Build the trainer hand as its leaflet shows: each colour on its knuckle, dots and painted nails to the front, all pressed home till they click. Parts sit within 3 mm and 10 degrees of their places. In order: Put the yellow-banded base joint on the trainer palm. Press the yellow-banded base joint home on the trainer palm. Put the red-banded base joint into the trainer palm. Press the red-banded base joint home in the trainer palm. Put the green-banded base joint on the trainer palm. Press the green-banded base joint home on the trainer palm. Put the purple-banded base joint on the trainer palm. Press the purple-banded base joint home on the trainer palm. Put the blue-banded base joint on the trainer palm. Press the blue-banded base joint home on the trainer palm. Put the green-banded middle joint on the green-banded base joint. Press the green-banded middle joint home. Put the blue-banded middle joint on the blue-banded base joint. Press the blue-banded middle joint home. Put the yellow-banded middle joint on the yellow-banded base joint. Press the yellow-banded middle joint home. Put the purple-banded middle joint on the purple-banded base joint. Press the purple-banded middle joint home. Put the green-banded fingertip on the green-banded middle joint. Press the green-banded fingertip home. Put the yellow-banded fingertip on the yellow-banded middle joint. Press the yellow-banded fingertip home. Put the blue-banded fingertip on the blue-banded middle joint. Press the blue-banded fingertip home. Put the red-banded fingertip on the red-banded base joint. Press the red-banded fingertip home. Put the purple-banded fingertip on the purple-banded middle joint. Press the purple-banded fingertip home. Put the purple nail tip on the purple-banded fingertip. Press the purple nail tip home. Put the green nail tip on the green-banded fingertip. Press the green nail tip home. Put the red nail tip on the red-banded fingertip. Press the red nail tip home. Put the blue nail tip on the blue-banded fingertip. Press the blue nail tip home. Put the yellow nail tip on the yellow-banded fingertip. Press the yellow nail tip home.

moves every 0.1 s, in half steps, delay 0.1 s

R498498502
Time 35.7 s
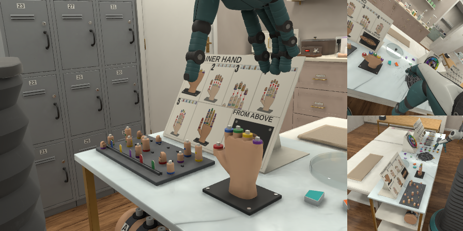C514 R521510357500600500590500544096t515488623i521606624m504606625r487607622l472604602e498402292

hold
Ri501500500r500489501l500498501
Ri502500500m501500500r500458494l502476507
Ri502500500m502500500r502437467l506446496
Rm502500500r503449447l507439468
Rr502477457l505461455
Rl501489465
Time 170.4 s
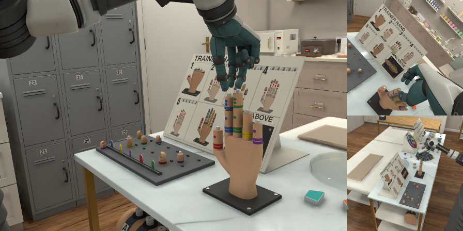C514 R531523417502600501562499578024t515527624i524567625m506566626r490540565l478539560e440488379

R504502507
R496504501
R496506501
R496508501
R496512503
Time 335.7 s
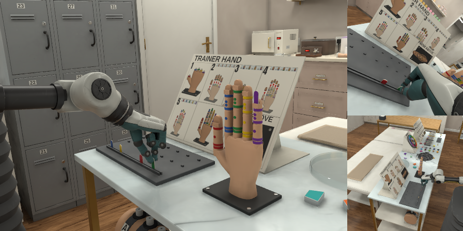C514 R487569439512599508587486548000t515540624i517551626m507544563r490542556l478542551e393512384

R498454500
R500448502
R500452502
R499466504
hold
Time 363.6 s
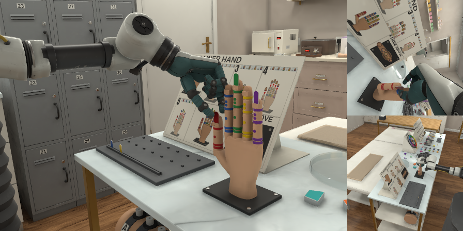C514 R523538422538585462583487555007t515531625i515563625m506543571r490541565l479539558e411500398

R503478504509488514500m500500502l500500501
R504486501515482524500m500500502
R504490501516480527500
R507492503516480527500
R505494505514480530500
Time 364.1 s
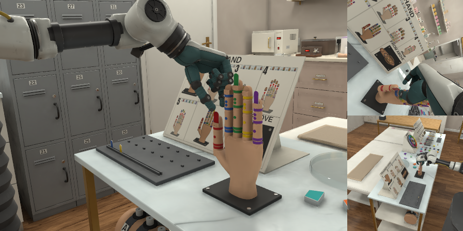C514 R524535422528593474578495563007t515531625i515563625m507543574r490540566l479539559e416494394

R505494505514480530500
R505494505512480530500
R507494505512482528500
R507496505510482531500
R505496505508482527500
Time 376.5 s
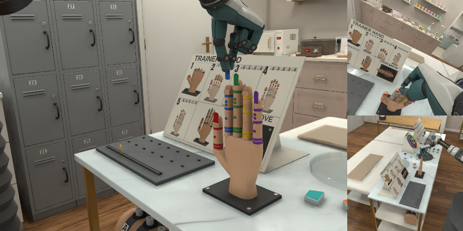C514 R530514414494597524584492553000t515539624i517551626m507545563r490543556l478542551e433472395

hold
hold
R494496501
R492494502
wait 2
R494496501
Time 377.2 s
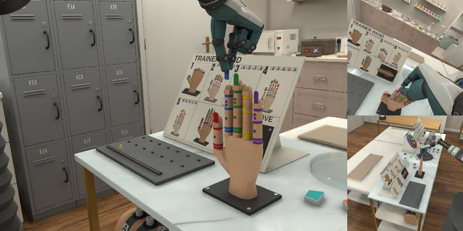C514 R529514413494597523584492553000t515539624i517551626m507545563r490543556l478542551e432472394

hold
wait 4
R495502503498500500500
R495508505
R495512505
R496514503
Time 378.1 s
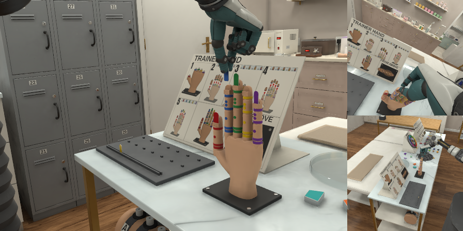C514 R529515414494597523584493553000t515539624i517551626m507545563r490543556l478542551e432472394

R498510502
R499506504
R499502504
R499502504
R498502502
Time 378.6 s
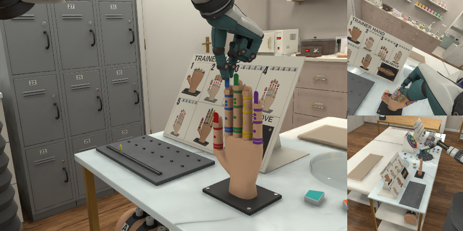C514 R529518414494597523584493553000t515539624i517551626m507545563r490543556l478542551e433473396

R496504503
R494504501
R494506499
hold
hold
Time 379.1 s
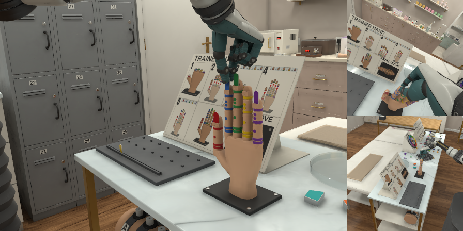C514 R530520414494597523584493553000t515539624i517551626m507545563r490543556l478542551e433474397

hold
Rt501508497i501494498
Rt500503499i500498499
Rt500499500i500501500
Rt500496500i500503500
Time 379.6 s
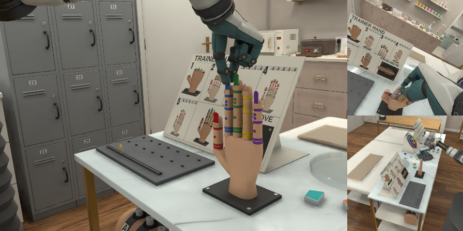C514 R530520414494597523584493553000t515539624i516552626m507545563r490543556l478542551e433474397

Rt500495500i499504500
R495496503t500490500i498512499m500498503r500498504l500499504
Rt500494500i499509500m500498505r500499503l500499503
Rt500498500m500499508r500498507l501498506
R496494501r500499504l500500503
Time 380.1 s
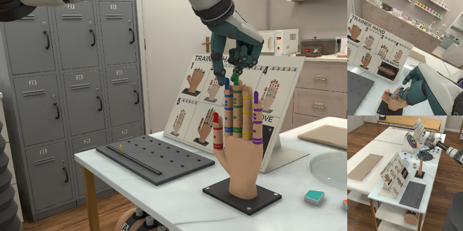C514 R530521414494597523584493553008t515530624i515562625m507543567r490541559l478541554e433474397

R496482501m500500504l500501503
R496472503498500498500m500500502r500500502l500500502
R500470508486494501500m500500502r500500502
R501480514476488501500m500500502r500500502
R504488522470486502500r500500502l501500501
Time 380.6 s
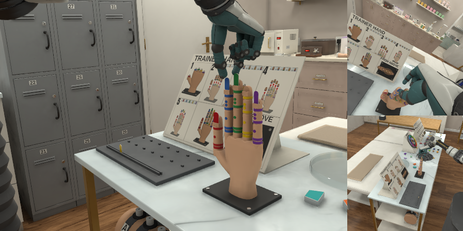C514 R530517414493598517583496556007t515531624i515563626m507543573r490540564l478540558e434473397

R504496520467486500500r500500502l501500501
R504498518472488502500
R500498512478490500500l500499501
R497498507
R496502503
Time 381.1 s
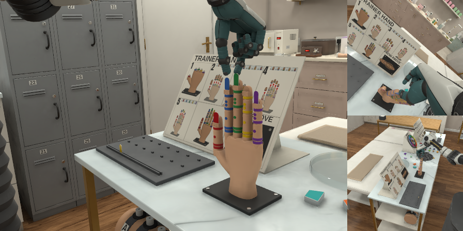C514 R532517417492599494577510563007t515531624i515563626m507543574r490540566l479539559e439474410

R496506501
R496506501
R494508501
R494510501
R494514499
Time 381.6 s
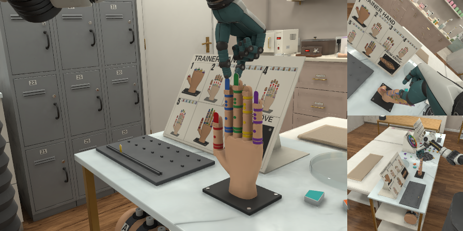C514 R532518418492599494577510563006t515532624i515563626m507543574r490540566l478539560e439474411

R496520499t501499501
R496520501t501498501
hold
R496520503t501496501
hold
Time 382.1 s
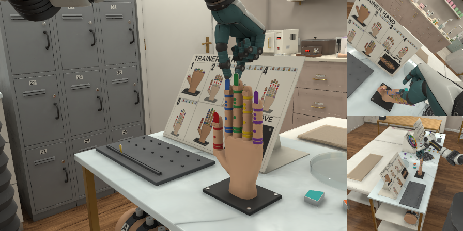C514 R532519417493600493577510563005t515533624i515563626m507543574r490540566l478539560e440474412

Rt501496502
Rt501495502
hold
R495516503t500495502
R495508503t500494502
R494498501
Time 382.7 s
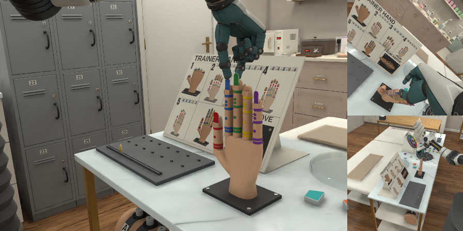C514 R532519417492599493577510563005t515532624i515563626m507543574r490540566l478539560e440474412

R494486501
R484476509
R464472526502502498500
R443490540501504496500t500502499
R428516549503504495500t500503499
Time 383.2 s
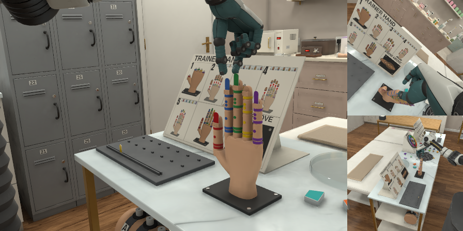C514 R530516419492599494577510563011t515527626i515563626m507543574r490540566l478539560e437476407

R424538556505504495500t500503499
R421550561507506494500
R417558564507506494500
R413560566507506494500
R413560566507506494500
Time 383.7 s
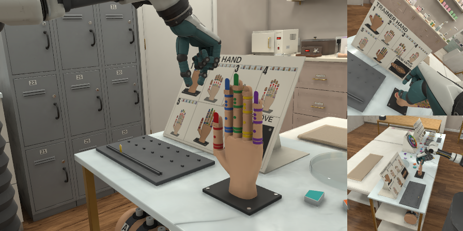C514 R512525433497600497580504559008t515530625i515563626m507543574r490540566l478539560e421482388

R413560566507506494500
R413562566507506494500
R413562566505506493500
R413562566505506493500
R413562566505508493500
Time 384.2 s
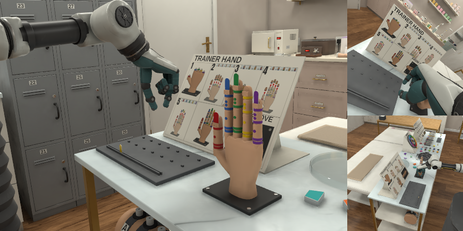C514 R491540449502600502583497555008t515530625i515563626m507543574r490540566l478539560e405496386

R415562566505506493500
R417562566505506493500
R417562564505506493500
R428556557503506495500
R444548544503504495500
